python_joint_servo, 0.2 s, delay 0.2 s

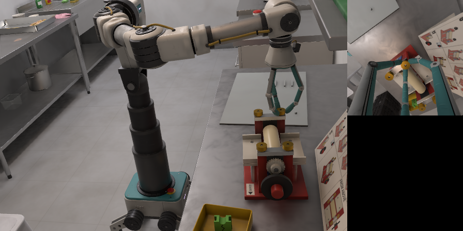R joints 93 57 -85 68 -92 97 -104, 607 -407 172, 0 0 -100, 44 -90 0, 21, tips 0 -15 199, 15 8 200, -15 10 199. Torso joints 388. Base. Camera 590 -1459 727, -26 85 -46, 97 22 -13
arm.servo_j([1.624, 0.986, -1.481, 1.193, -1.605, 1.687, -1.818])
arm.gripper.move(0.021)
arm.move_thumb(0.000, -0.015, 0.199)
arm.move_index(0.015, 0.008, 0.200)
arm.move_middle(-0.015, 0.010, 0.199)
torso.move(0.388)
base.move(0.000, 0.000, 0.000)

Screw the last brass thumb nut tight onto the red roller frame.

arm.servo_j([1.610, 0.982, -1.456, 1.189, -1.620, 1.695, -0.800])
arm.gripper.move(0.006)
arm.move_thumb(0.000, -0.001, 0.194)
arm.move_index(-0.008, -0.003, 0.191)
arm.move_middle(0.007, -0.004, 0.191)
